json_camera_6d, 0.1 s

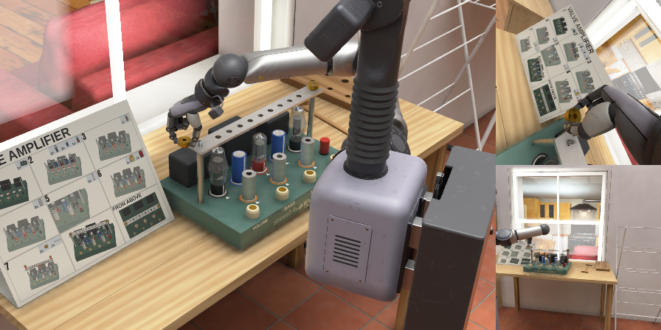R -138 -52 1639, -3 84 54, -96 -17 21, 15, tips 13 20 104, 12 57 105, 6 38 53, -8 36 47. Base. Camera 1080, 2 -84 -54
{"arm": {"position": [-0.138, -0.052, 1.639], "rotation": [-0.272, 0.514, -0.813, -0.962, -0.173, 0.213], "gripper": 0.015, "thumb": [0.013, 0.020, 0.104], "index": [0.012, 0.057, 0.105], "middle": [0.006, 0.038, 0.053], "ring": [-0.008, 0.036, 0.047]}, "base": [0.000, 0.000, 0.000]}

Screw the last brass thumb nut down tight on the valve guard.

{"arm": {"position": [-0.104, -0.073, 1.649], "rotation": [-0.235, 0.522, -0.820, -0.972, -0.145, 0.186], "gripper": 0.000, "thumb": [0.014, 0.030, 0.102], "index": [0.014, 0.047, 0.102], "middle": [0.006, 0.038, 0.054], "ring": [-0.008, 0.036, 0.048]}, "base": [0.000, 0.000, 0.000]}
